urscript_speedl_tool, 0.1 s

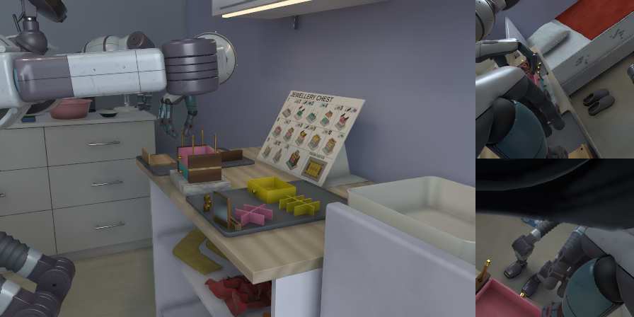R -178 221 1295, 1 100 1, -91 1 -41, 18, tips 21 39 154, 34 77 154, 9 77 154. L -348 168 1567, 1 100 -5, -36 5 93, 23, tips 21 -37 153, 33 -80 155, 9 -80 154. Base. Camera 388, 0 23 97, 100 0 0

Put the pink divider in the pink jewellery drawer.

speedl(in_tool([-0.001, -0.001, -0.117, 0.00, 0.00, 0.00]), a=5) # right
rq_move(216) # right
set_thumb([0.000, 0.000, 0.000]) # right
set_index([0.000, 0.000, 0.000]) # right
set_middle([0.000, 0.000, 0.000]) # right
speedl(in_tool([0.000, 0.000, 0.000, 0.00, 0.00, 0.00]), a=5) # left
rq_move(205) # left
set_thumb([0.000, 0.000, 0.000]) # left
set_index([0.000, 0.000, 0.000]) # left
set_middle([0.000, 0.000, 0.000]) # left
set_base([0.000, 0.000, 0.00])
